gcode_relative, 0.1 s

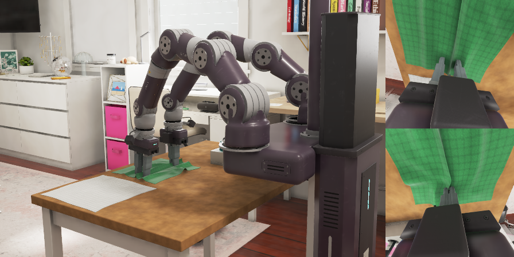R 524 -85 13, 0 0 -100, 100 -1 0, 2. L 531 79 16, 10 0 -99, -99 1 -10, 26. Base. Camera -534 1233 465, 58 -79 -19, -81 -59 -2

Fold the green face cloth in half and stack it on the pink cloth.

T1 G91 G1 X0.0 Y0.0 Z0.0 A0.0 B0.0 C0.0 S0.0
T2 G91 G1 X0.7 Y0.3 Z0.3 A-0.2 B1.4 C0.0 S29.4
